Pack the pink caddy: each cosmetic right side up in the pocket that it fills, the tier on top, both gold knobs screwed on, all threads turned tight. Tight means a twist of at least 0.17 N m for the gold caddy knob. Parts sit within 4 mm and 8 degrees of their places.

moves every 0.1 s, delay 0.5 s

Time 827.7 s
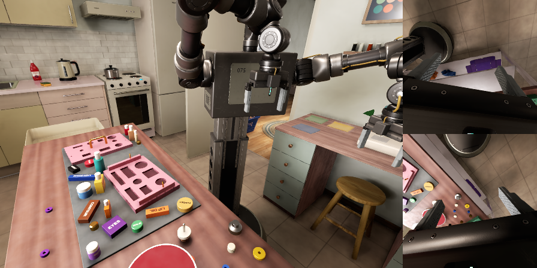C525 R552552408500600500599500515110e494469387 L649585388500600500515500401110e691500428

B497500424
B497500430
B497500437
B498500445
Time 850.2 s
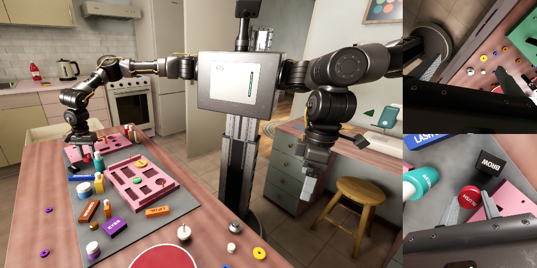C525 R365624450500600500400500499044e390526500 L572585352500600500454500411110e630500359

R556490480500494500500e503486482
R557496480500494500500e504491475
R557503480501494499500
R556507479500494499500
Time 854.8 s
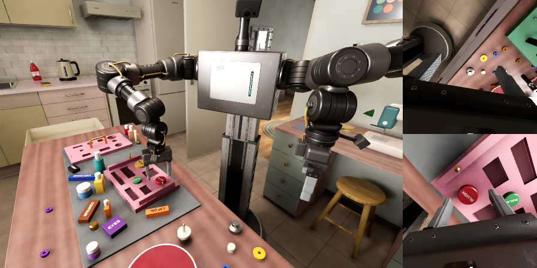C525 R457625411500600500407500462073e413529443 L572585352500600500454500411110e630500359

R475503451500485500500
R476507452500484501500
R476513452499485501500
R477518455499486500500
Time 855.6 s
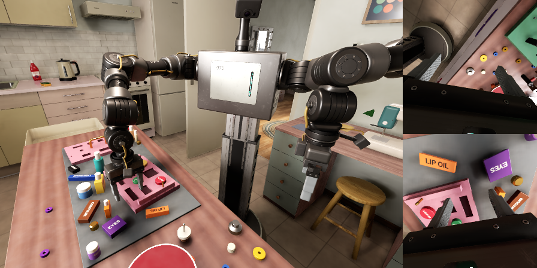C525 R438621374500600501430501429073e428525428 L572585352500600500454500411110e630500359

R498512498e510518497
Re505509498
hold
hold
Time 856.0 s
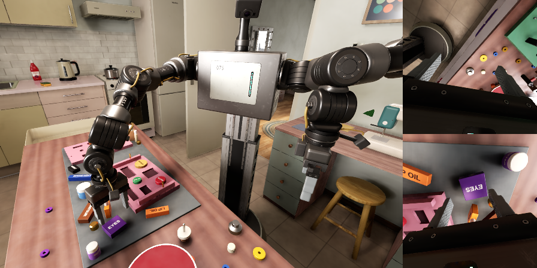C525 R432628362500600501440501420073e442533420 L572585352500600500454500411110e630500359

hold
R500502500
R501504500500501500500
R501508500
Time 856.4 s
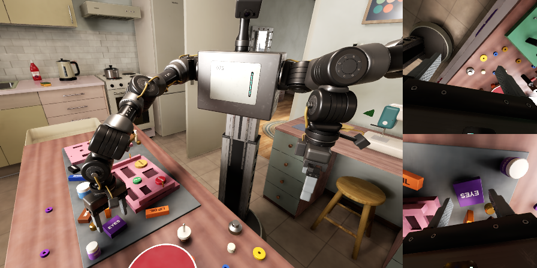C525 R431632361500600500441500419073e448541418 L572585352500600500454500411110e630500359

R501511500
R500511500
R500508500
R500504500
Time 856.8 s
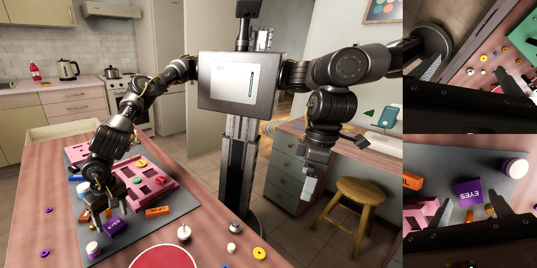C525 R431633360500600500441500420073e448542418 L572585352500600500454500411110e630500359

hold
hold
R500500500500500500479
hold
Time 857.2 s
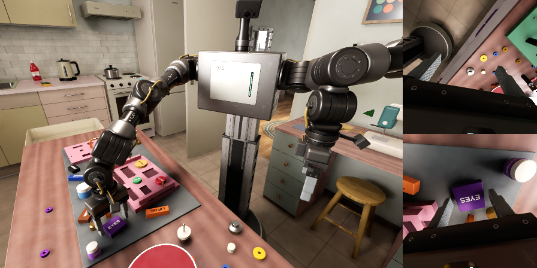C525 R431637360500600500440500420073e451545418 L572585352500600500454500411110e630500359

hold
hold
hold
hold
R499499500500500500494
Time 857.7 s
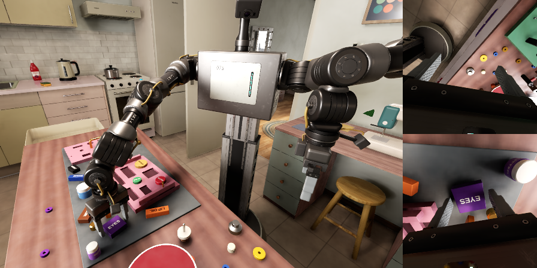C525 R431637360500600500440500420073e451546418 L572585352500600500454500411110e630500359

R499495500
R500488501
R500476504500501500500
R502468510
R504467522501502500500
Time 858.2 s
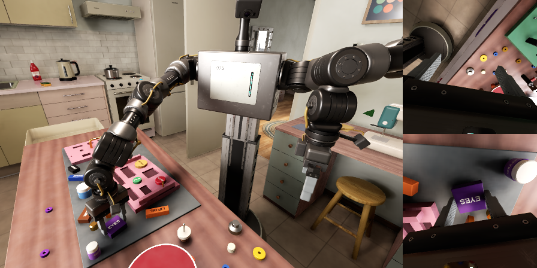C525 R431637360500600500440500420055e451546418 L572585352500600500454500411110e630500359

R506471535501502500500
R508477546500503499500
R509483552500503499500
R510491556501503499500
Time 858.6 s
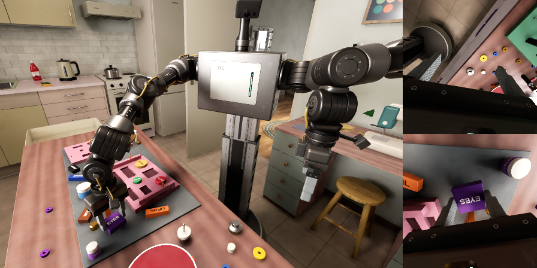C525 R431631361500600500440500420055e448541418 L572585352500600500454500411110e630500359

R510496556501503499500
R510500556501504500500
R510503556501504500500e474499531
R510506556501504499500e477500530
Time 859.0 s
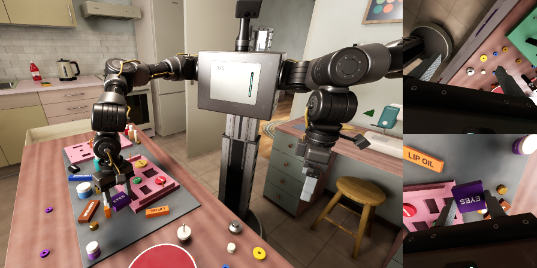C525 R434620378500600499437499423055e422527433 L572585352500600500454500411110e630500359

R510509556501504499500
R510512554501504499500
R509516552501503500500
R508518543501503500500
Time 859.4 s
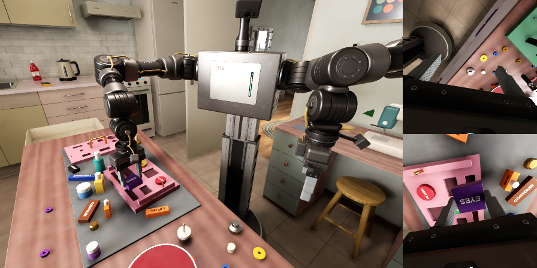C525 R438619399499600499433499425055e410525447 L572585352500600500454500411110e630500359

R506519533
R504517520
R502514509
R501508502
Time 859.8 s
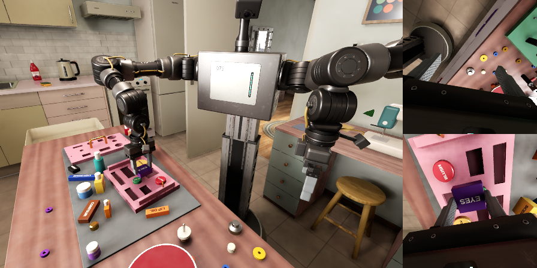C525 R442623420500600499430499429055e402528458 L572585352500600500454500411110e630501360

R500503500
hold
hold
R501501500
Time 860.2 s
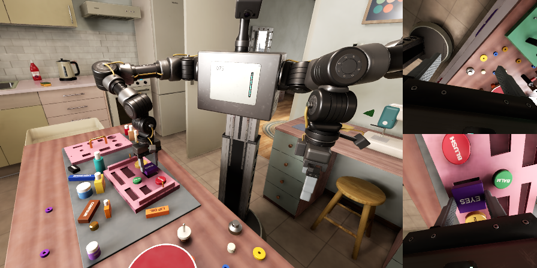C525 R444630430500600500429500430055e400534461 L572585352500600500454500411110e630501360

R502503500
R502506500
R501508500
R500508500
R500506500
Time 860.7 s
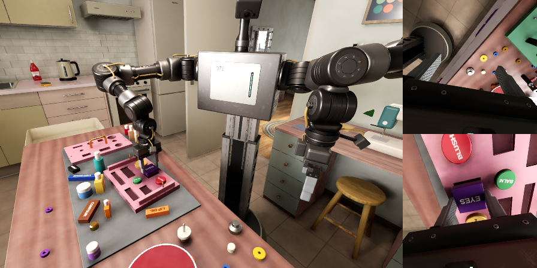C525 R444631430500600500429500430055e400535461 L572585352500600500454500411110e630501360

R500503500
hold
hold
R500501500500500500510
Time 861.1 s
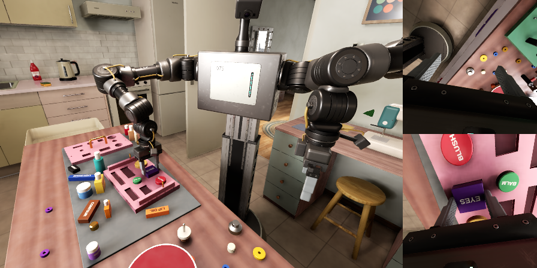C525 R445633430500600500429500430055e401536461 L572585352500600500454500411110e630501360

hold
hold
hold
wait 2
R500496500
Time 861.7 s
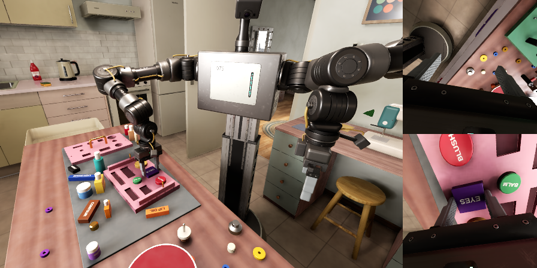C525 R445634430500600500429500430055e401537461 L572585352500600500454500411110e630501360

R499490500
R495481495500502500487e499482500
R489474486500506500500
R480472473500510500500
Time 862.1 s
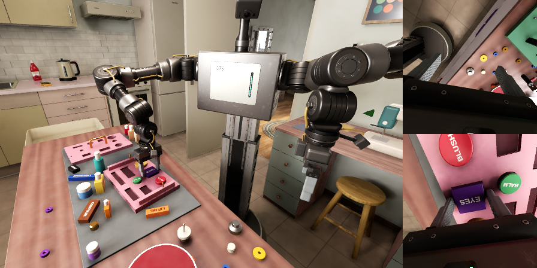C525 R445635430500600500429500430065e401538461 L572585352500600500454500411110e630501360

R472475463500514500500
R466480457500516500500
R464484454500518500500
R464489454500518500500
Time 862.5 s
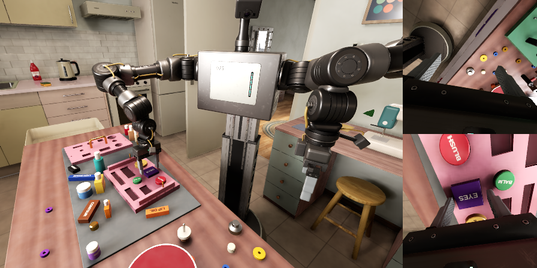C525 R443629428500600500427500431065e401534461 L572585352500600500454500411110e630500359

R463492453500518500500
R463496452500518501500
R464501453500518501500
R465508454499518501500
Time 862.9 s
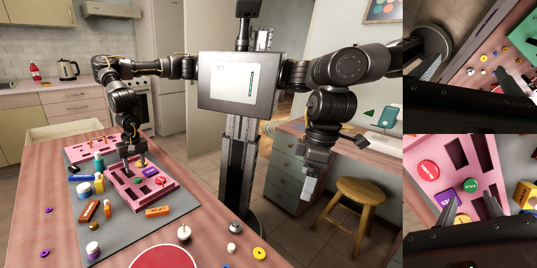C525 R430620412500600500414500449052e402526459 L572585352500600500454500411110e630500359

R465517455500517501500e538514456
R470524462500514501500e544522455
R478529472499510501500
R488528484499506501500
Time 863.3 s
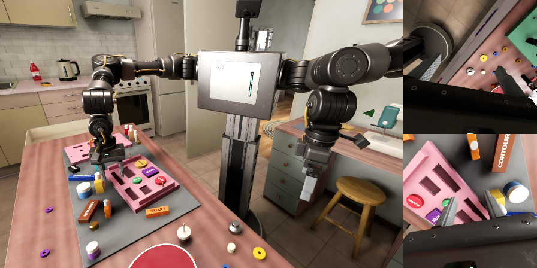C525 R417617395501600501405501470052e406526452 L572585352500600500454500411110e630500359

R494525494
R498514498
hold
hold
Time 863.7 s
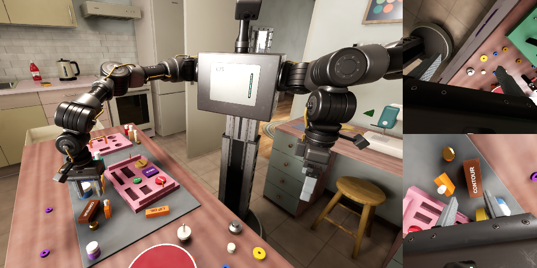C525 R404625378501600500400501493052e424534432 L572585352500600500454500411110e630500360

R500501500
hold
hold
R500502501
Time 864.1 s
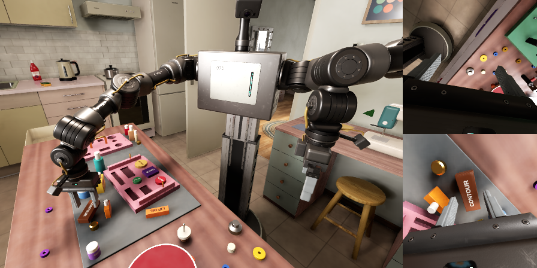C525 R402632376500600500400500495052e430542428 L572585352500600500454500411110e630500359

R501504501
R501508501
R500510500
R500511500
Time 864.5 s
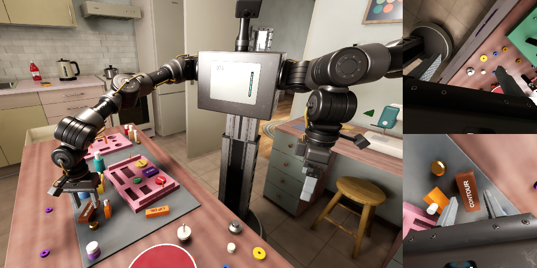C525 R402632376500600500400500495052e430542428 L572585352500600500454500411110e630500359

R500509499
hold
hold
hold
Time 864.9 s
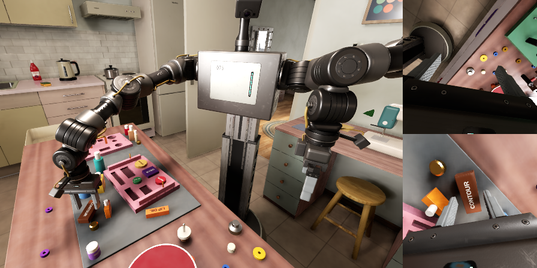C525 R402635376500600500400500495052e431544428 L572585352500600500454500411110e630500359

R500500501500501500479
hold
R500500500500500500500
hold
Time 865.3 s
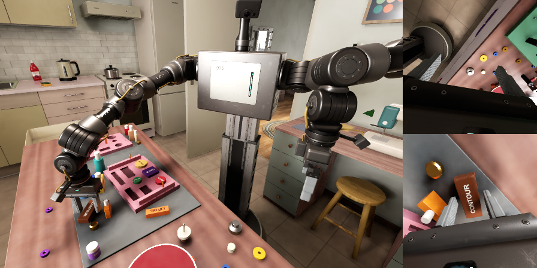C525 R402638376500600500400500494052e433546427 L572585352500600500454500411110e630500359

hold
hold
R500496500500500500494
R500490500
R500479502
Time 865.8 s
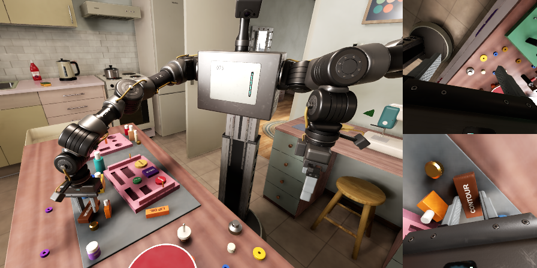C525 R402638376500600500400500495036e433546427 L572585352500600500454500411110e630500359

R501466505500499500500
R503456513500495500500
R507454525500491500500
R510460537500487499500
R513471547500483499500
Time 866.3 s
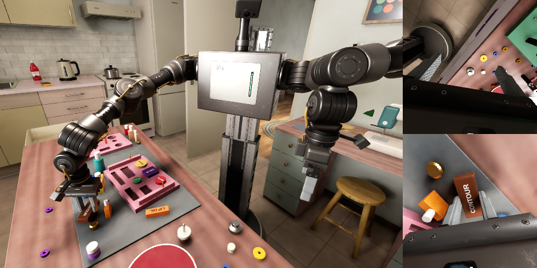C525 R402636376500600500400500495035e432545427 L572585352500600500454500411110e630500359

R514484553501480499500
R515495555501480499500
R516504554501480499500
R516511555501479499500
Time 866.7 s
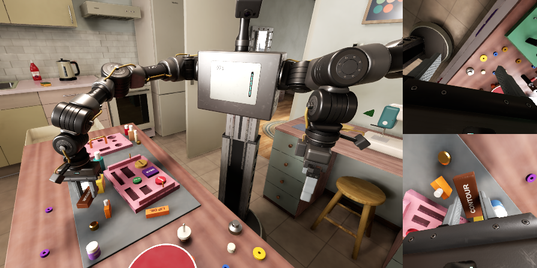C525 R404619382499600500401499487035e414527441 L572585352500600500454500411110e630500359

R515519553501480499500
R514525552501481499500e486510533
R513529545501484500500
R510529534500488500500
